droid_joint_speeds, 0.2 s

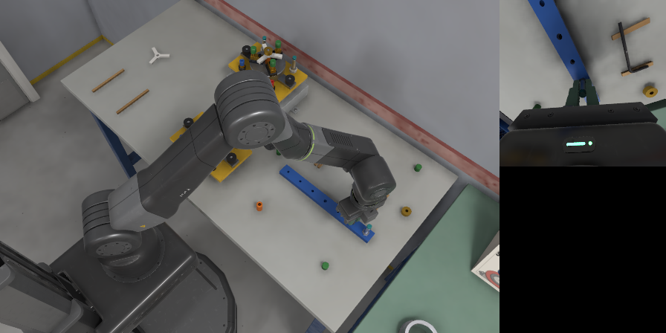R joints 31 53 73 0 54 -102, 519 -357 36, 0 0 -100, 94 -33 0, 11. Torso joints 487. Base. Camera 34 -464 1068, 35 35 -87, 69 -72 -1

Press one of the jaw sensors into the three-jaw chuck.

[0.00, -0.03, 0.00, 0.00, 0.03, 0.00, 1.00, 0.001, 0.000, 0.000, 0.00]
